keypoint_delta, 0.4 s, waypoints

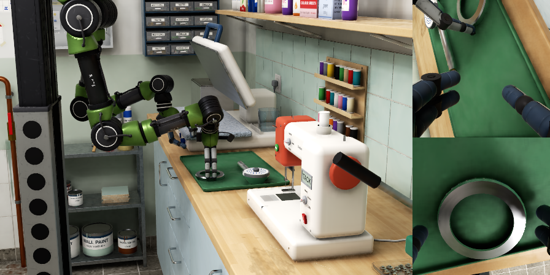R 9 587 1963, 0 100 0, 4 0 -100, 114, tips 0 -66 146, 12 65 147, -12 65 147. L -73 524 2144, 63 65 -42, -61 75 26, 44, tips 0 31 146, 12 -30 147, -12 -30 147. Base. Camera 621, 0 23 97, 100 1 0

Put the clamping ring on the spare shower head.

R500512501499499505500499496t500501500i500500500m500500500 L500500500497503501503497499t500500500i500500500m500500500 B500500500
